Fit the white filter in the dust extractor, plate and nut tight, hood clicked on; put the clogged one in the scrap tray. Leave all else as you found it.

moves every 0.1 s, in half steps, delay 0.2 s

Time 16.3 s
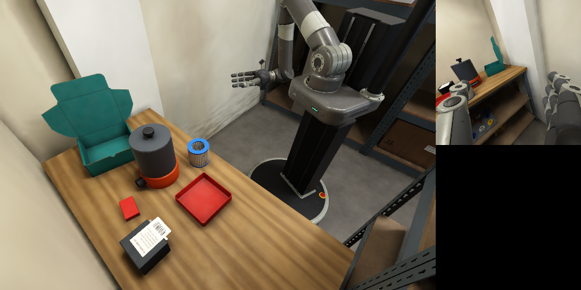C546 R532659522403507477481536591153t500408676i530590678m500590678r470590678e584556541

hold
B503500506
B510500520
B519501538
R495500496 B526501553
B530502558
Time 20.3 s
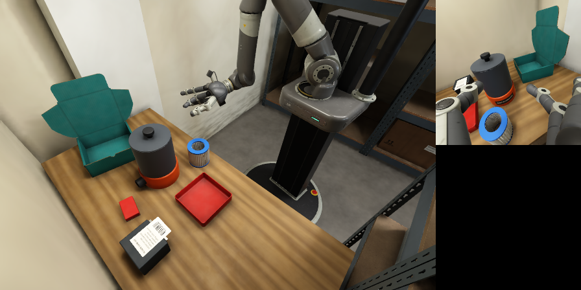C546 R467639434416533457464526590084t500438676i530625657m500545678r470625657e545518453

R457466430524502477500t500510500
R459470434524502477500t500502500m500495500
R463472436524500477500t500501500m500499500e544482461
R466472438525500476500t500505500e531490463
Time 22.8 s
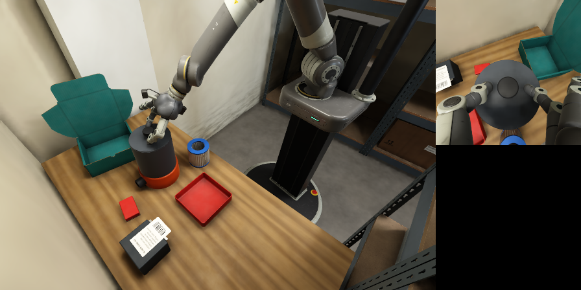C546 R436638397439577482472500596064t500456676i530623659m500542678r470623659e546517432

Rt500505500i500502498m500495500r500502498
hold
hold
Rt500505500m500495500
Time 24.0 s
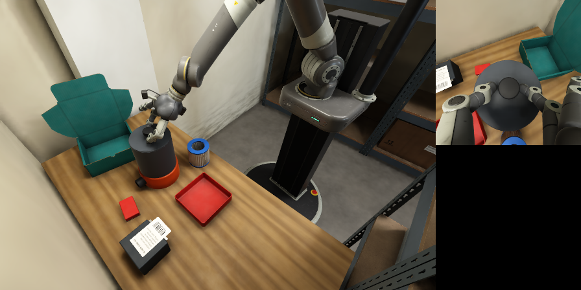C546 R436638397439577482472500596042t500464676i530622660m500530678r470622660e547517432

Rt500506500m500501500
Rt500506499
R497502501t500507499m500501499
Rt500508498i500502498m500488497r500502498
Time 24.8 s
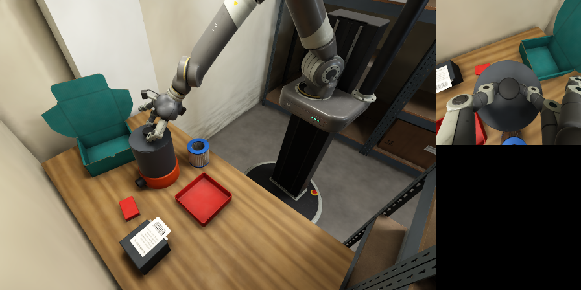C546 R436638397439577482472500596031t500472675i530617663m500526677r470617663e546517433

R499474502i500496503r500496503
R501462503
R502444504i500501499r500501499
R501432498
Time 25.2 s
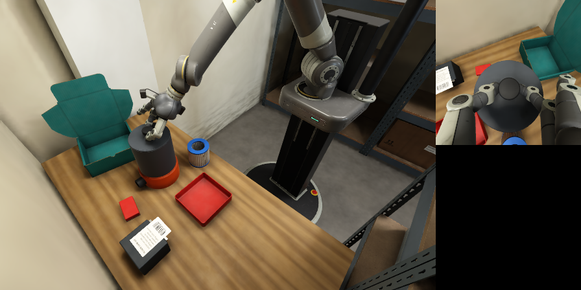C546 R436635397439577482472500596030t500473675i530608671m500525677r470608671e547516437

R498416496
R501408498
R500404500500498500500
R498404499500496500500
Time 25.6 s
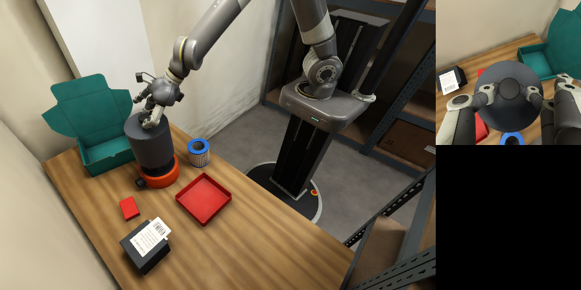C546 R436618397439577483472499596030t500473675i530603673m500525677r470603673e553512446

R502412494500494500500
R507424485499492497500e513496539
R519446467499490497500e501504539
R531472444500488500500e496506526
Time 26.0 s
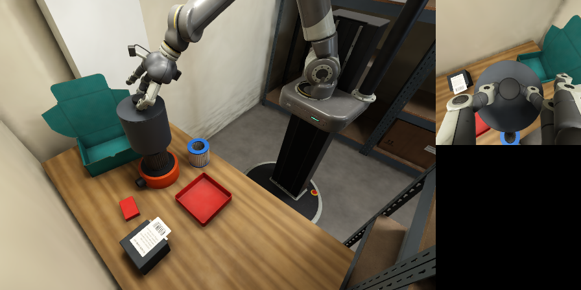C546 R437599396440578481468499595030t500473675i530603673m500525677r470603673e559510454

R545490417500488500500e494504506
R554496400500486500500e498498485
R559500396500486500500e500496469
R559500396498486499500e500496467
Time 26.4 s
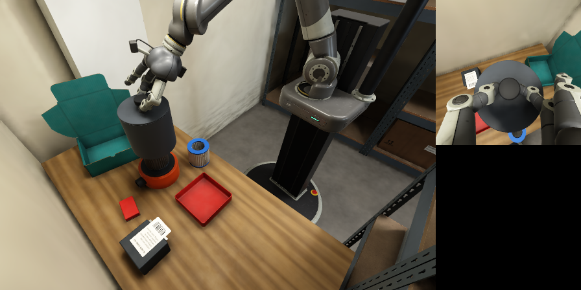C546 R446596379443578476460499591030t500473675i530603673m500525677r470603673e558510455

R560498398499484497500e497498467
R560498398499484497500e494502465
R558500397500486500500e489504465
R558502397500486500500e485508464
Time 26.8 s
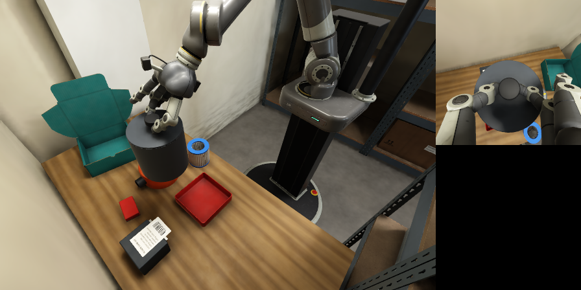C546 R460596353447579469449500586030t500473675i530603673m500525677r470603673e558510448

R558510397498484499500e481510462
R558522402498484499500
R556536405500484500500
R552550410500484500500
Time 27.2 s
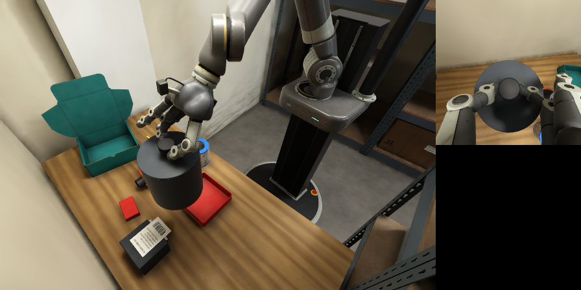C546 R472599333451579463440500580030t500473675i530603673m500525677r470603673e554512439

R547566419497484501500
R542580430497484501500
R539592439497484501500
R533600448497484501500
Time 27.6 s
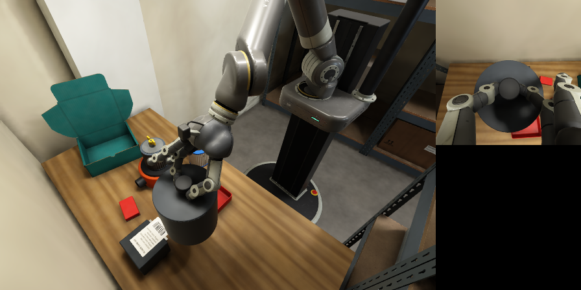C546 R482613315455579458431500573030t500473675i530603673m500525677r470603673e547518428

R529604454499484502500
R528604456499486502500
R527600458497488501500
R524592463497488501500
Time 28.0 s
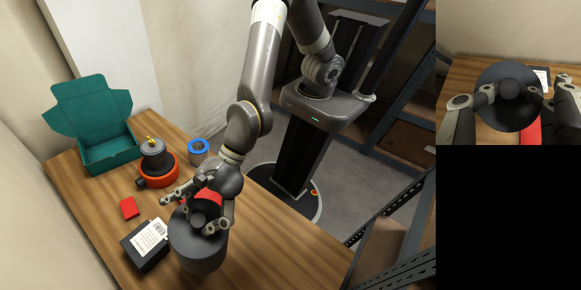C546 R489636303460578452423500564030t500473675i530603673m500525677r470603673e541526414

R517574473499490502500
R509556487499494502500
R502538497
R501528503
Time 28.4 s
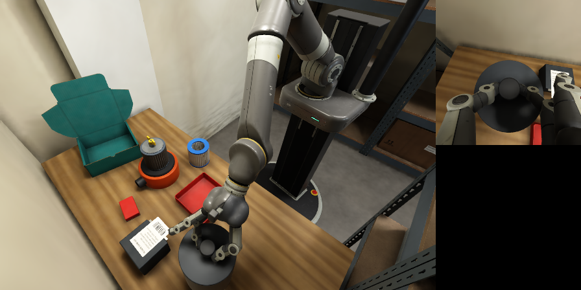C546 R493653296463577449419500558029t500473675i530603673m500525677r470603673e537535404

R501518503
hold
hold
hold
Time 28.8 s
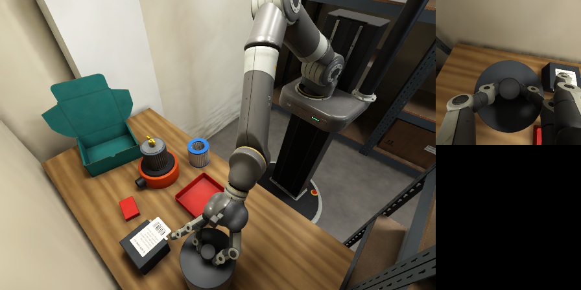C546 R493657297463577448419500558029t500473675i530603673m500526677r470603673e535537404

hold
R503508499t500519493i500503498m500469488r500503498
Rt500501500i500501500m500499500r500501500
R502508501t500498500m500501500
Rt500497500m500501500
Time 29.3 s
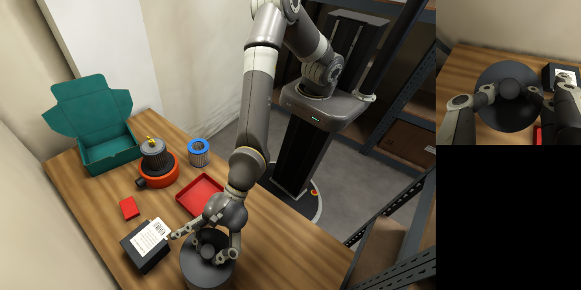C546 R493657296463577448419500558031t500473675i530602674m500527678r470602674e535538403

Rt500496500i500501500m500502500r500501500
Rt500490501i500506496m500508500r500506496
Rt500481501i500512492m500517500r500512492
Rt500478501i500515489m500519500r500515489
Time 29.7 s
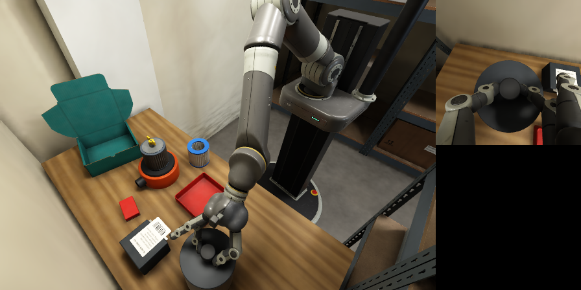C546 R493657296463577448419500558036t500471674i530605672m500529677r470605672e535538403

Rt500479501m500516500
Rt500483501i500507495m500511500r500507495
R500504500t500488501i500505495r500505495
Rt500502500i500506495m500495500r500506495
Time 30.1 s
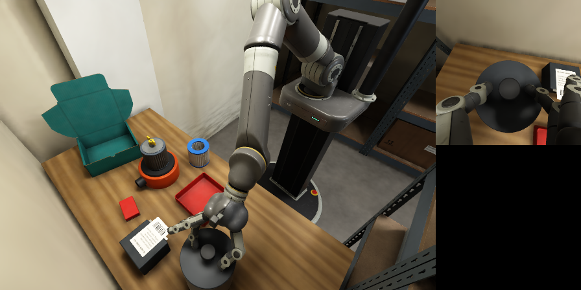C546 R493657296463577448419500558073t500451675i530619662m500547677r470619662e535538403

R502500501t500522497i500501499m500469495r500501499
R501496503t500538491i500493505m500448484r500493505
R499494502t500543487i500492506m500445476r500492506
R500494500t500490503i500505496m500521505r500505496
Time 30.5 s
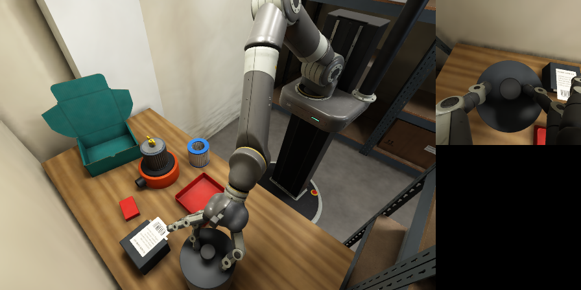C546 R493657296463577448419500558036t500465673i530620661m500523673r470620661e536537403

Rt500485503m500528506
Rt500483504m500531506
Rt500491501
Rt500499500m500500499
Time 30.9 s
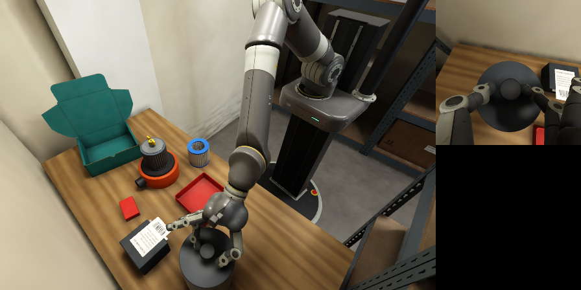C546 R493656296463577448419500558066t500456676i530624657m500545679r470624657e536537403

R500490500m500493499
R500474500m500492499
R502454501
R502436501
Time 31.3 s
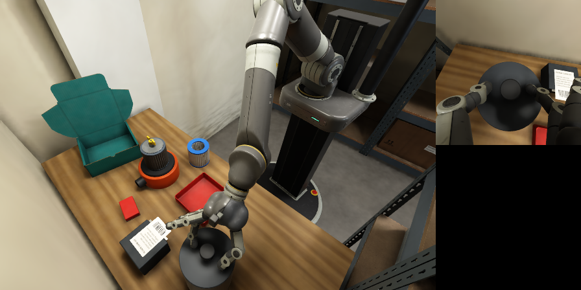C546 R493654296463577448419500558067t500454676i530625657m500545678r470625657e538535404

R497434505501504498500
R490446512503508495500
R478466531506518487500
R465484556510532478500
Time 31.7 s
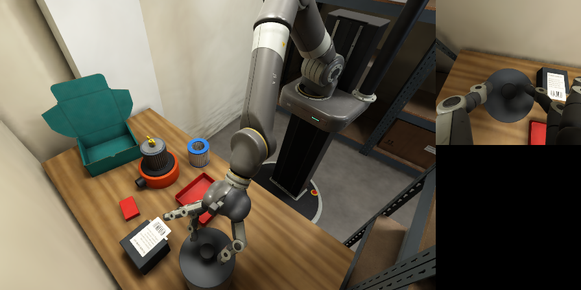C546 R492640298462578450421500561066t500455676i530625657m500543678r470625657e541529409

R453494577514544471500
R445498591518552464500
R440500597519554462500
R438500601519554462500e458532528
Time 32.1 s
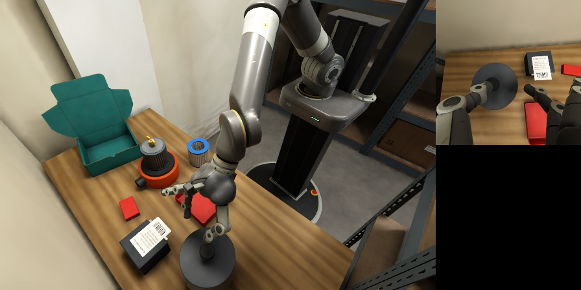C546 R481638316469591472449508585065t500455676i530625657m500543678r470625657e536530416

R438500601518552464500e442548539
R434500603516546467500e432560551
R433502605514540474500e434568560
R435502606512534477500e439572563
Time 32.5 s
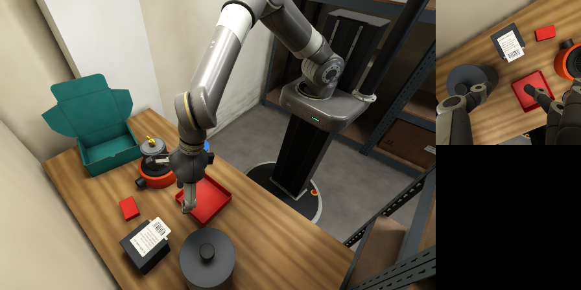C546 R470638336485598490481507598065t500455676i530625657m500543678r470625657e525538425

R436500604509528482500e450566563
R435500606509522487500e462554559
R437502607506514490500e476538553
R438502605503508495500
